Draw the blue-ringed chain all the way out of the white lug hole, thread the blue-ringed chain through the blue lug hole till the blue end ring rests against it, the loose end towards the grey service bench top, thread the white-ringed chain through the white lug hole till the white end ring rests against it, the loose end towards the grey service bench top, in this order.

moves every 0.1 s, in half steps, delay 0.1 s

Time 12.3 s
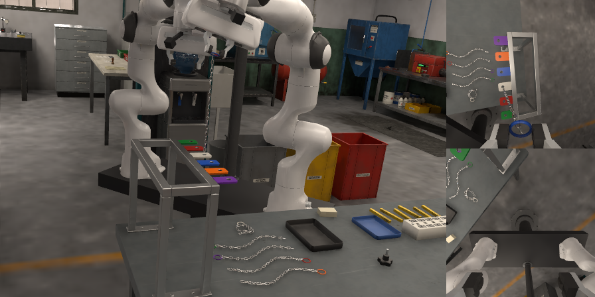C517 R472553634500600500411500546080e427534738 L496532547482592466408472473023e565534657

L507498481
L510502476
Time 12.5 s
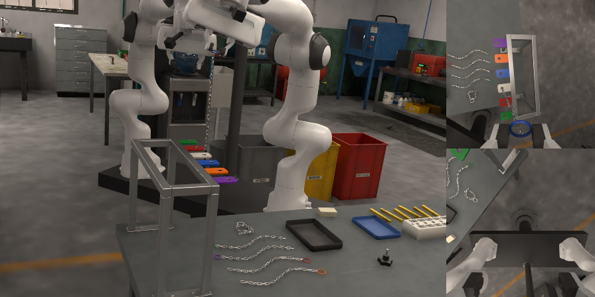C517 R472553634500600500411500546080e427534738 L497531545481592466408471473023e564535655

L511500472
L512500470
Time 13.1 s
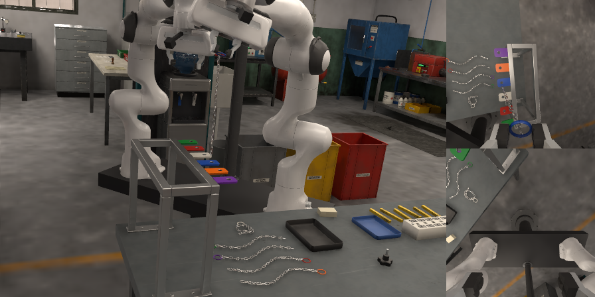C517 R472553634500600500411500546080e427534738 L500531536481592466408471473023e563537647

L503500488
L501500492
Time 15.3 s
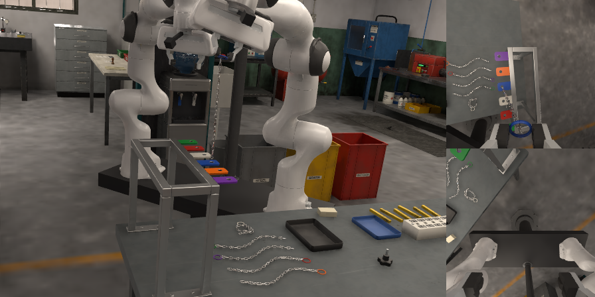C517 R472553634500600500411500546080e427534738 L501533534481592465408471474023e563538646

L500522500
L499520502
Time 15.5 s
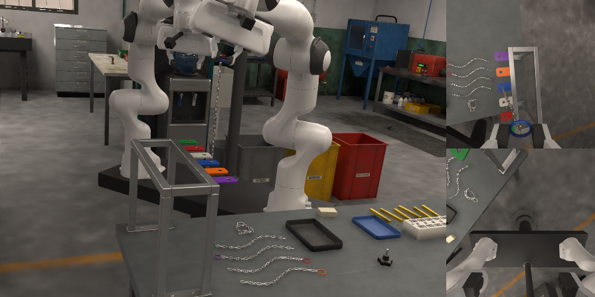C517 R472553634500600500411500546080e427534738 L501535534481592466408471474023e563537647

L500518500
L500514500
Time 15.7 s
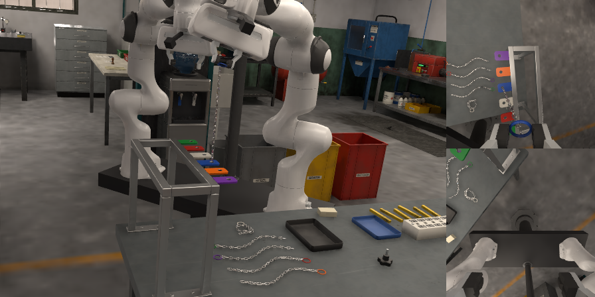C517 R472553634500600500411500546080e427534738 L501537534481592465408471474023e564537649

L500510500
hold
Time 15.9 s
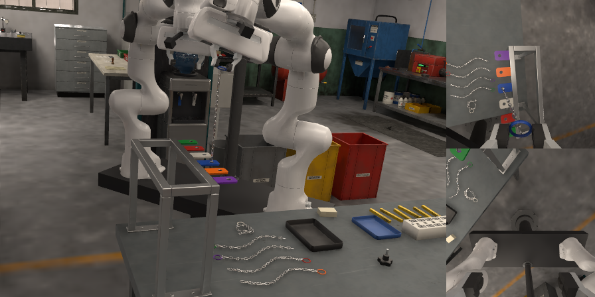C517 R472553634500600500411500546080e427534738 L501539534481592466408471474023e564536649

hold
hold
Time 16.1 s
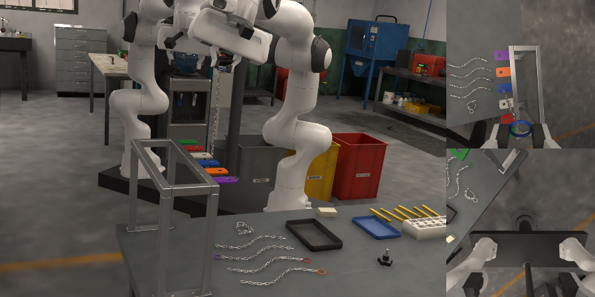C517 R472553634500600500411500546080e427534738 L501539534481592465408471474023e564536650

hold
hold
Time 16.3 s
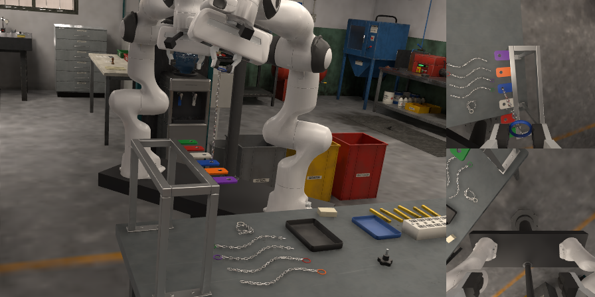C517 R472553634500600500411500546080e427534738 L501540534481592465408471474023e564536650

hold
hold
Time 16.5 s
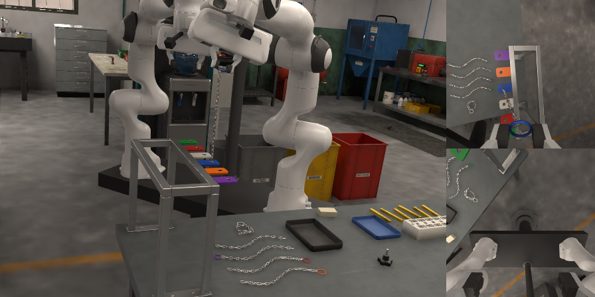C517 R472553634500600500411500546080e427534738 L501540534481592465408471474023e564536650

hold
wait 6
L500510500503500499500
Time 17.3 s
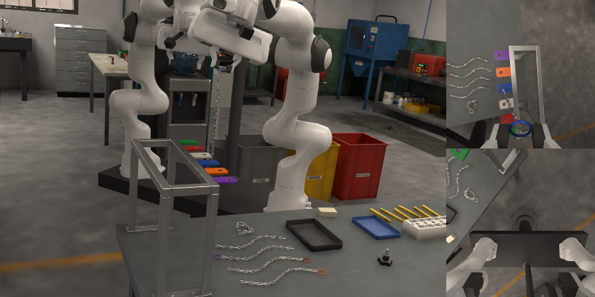C517 R472553634500600500411500546080e427534738 L501540534481592465408471474023e564536650

L500524500505500498500
L500548500509500495500
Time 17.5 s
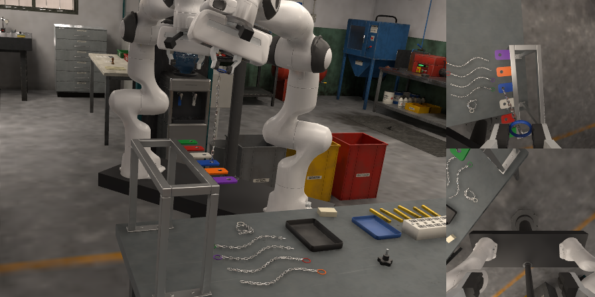C517 R472553634500600500411500546080e427534738 L501541534482592467408472473023e564536650

L500568500513500494500
L500586500516500491500
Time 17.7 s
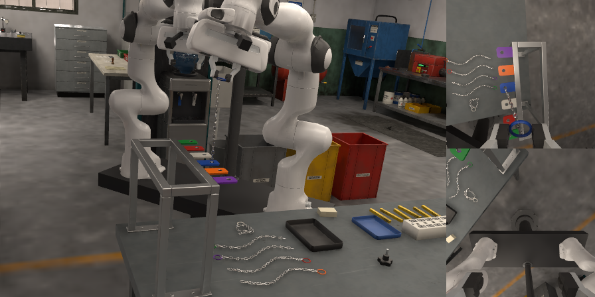C517 R472553634500600500411500546080e427534738 L501547534484594470407475472023e564536649

L500596500517500490500
L498598499519500490500
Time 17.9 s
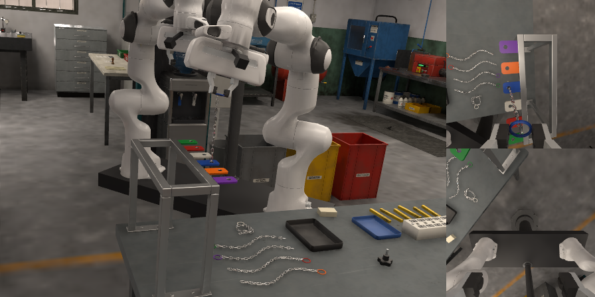C517 R472553634500600500411500546080e427534738 L501557534487596476406480471023e564537649

L500598500519500490500
L500600500519500490500
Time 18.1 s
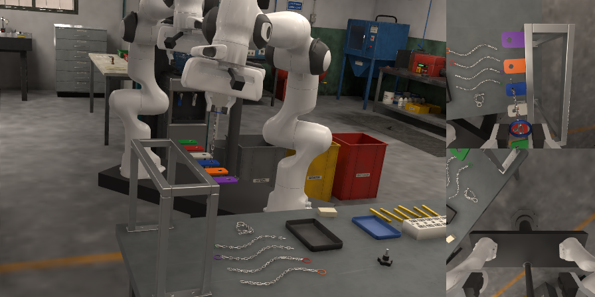C517 R472553634500600500411500546080e427534738 L501568534491598483406486470023e563537647

L499598502517500490500
L500590500516500491500
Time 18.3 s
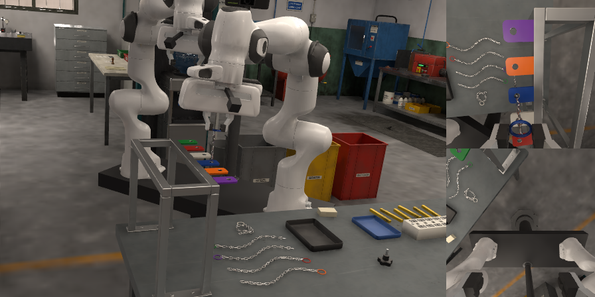C517 R472553634500600500411500546080e427534738 L501580534494599490405492469023e562539644

L500580500514500493500
L503560499510500495500
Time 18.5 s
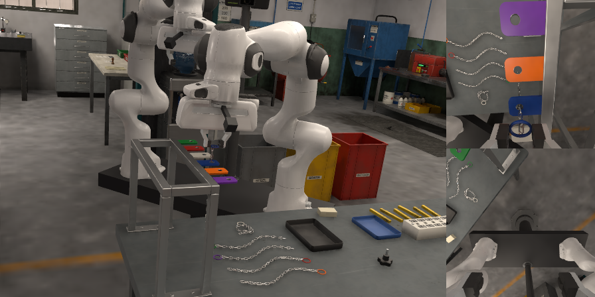C517 R472553634500600500411500546080e427534738 L501589534498600496405497469023e561540641

L500540500506500496500
L500522500
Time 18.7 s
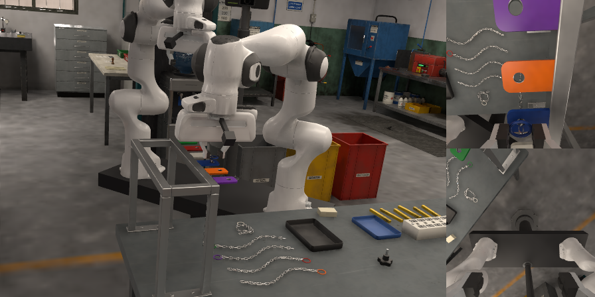C517 R472553634500600500411500546080e427534738 L501595534499600500405499469023e560542639

L500510500
L500502500
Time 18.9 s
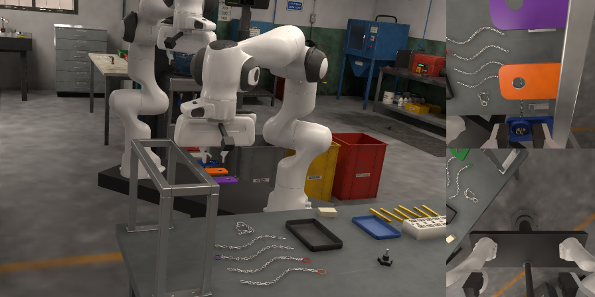C517 R472553634500600500411500546080e427534738 L501598534500600500405500468023e559542638

hold
hold
hold
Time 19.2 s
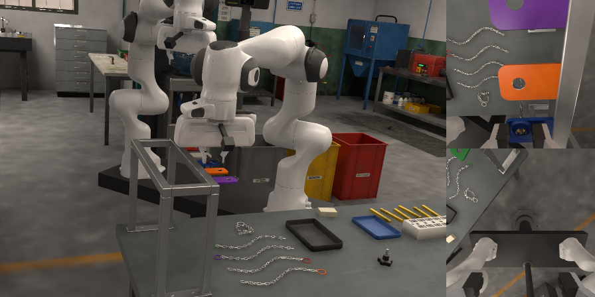C517 R472553634500600500411500546080e427534738 L501598534500600500405500468023e560542638

hold
hold
